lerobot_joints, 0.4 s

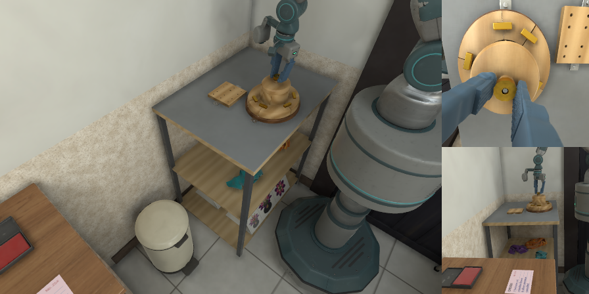R joints -15 26 128 -4 21 110, 454 105 136, 8 0 -100, 100 -3 8, 28. Torso joints 251. Base. Camera -133 792 705, 54 -39 -75, -59 -81 0
{"j1.pos": -14.8, "j2.pos": 26.2, "j3.pos": 127.8, "j4.pos": -4.1, "j5.pos": 21.4, "j6.pos": 110.5, "grip.pos": 31, "t1.pos": 250.8, "forward.pos": 0.0, "left.pos": 0.0, "turn_left.pos": 0.0}

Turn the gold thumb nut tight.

{"j1.pos": -14.6, "j2.pos": 26.3, "j3.pos": 127.6, "j4.pos": -3.0, "j5.pos": 21.3, "j6.pos": 110.3, "grip.pos": 42, "t1.pos": 250.8, "forward.pos": 0.0, "left.pos": 0.0, "turn_left.pos": 0.0}
